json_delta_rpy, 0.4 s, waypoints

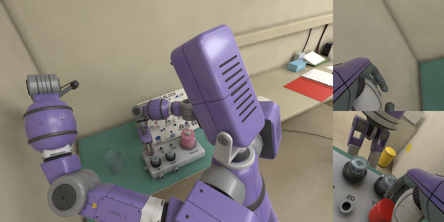R 482 -144 105, 1 1 -100, -77 64 0, 49, tips 15 15 125, 24 79 126, 6 79 125, -10 40 66. L 599 176 485, 0 0 -100, -100 1 0, 12, tips 17 -28 106, 17 -66 108, 6 -43 74, -10 -41 66. Base. Camera -41 357 910, 48 -63 -61, -82 -56 -7

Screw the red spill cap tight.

{"right": {"position": {"x": -0.5, "y": 0.6, "z": -0.3}, "rotation": {"roll": -0.5, "pitch": 0.3, "yaw": 16.6}, "grip": 0.34, "thumb": {"thumb_x": 0.1, "thumb_y": 8.4, "thumb_z": 0.1}, "index": {"index_x": 0.0, "index_y": -10.5, "index_z": 0.0}, "middle": {"middle_x": 0.0, "middle_y": -8.8, "middle_z": 0.0}, "ring": {"ring_x": 0.0, "ring_y": 0.1, "ring_z": 0.0}}, "left": {"position": {"x": -0.3, "y": -0.1, "z": -0.2}, "rotation": {"roll": 0.1, "pitch": 0.0, "yaw": 0.1}, "thumb": {"thumb_x": 0.2, "thumb_y": 1.5, "thumb_z": 0.9}, "index": {"index_x": 0.5, "index_y": 0.6, "index_z": -0.1}, "middle": {"middle_x": 0.0, "middle_y": -0.4, "middle_z": -0.8}, "ring": {"ring_x": 0.0, "ring_y": 0.1, "ring_z": -0.5}}, "base": {"forward": -0.1, "left": 0.4, "turn_left": 0.0}}
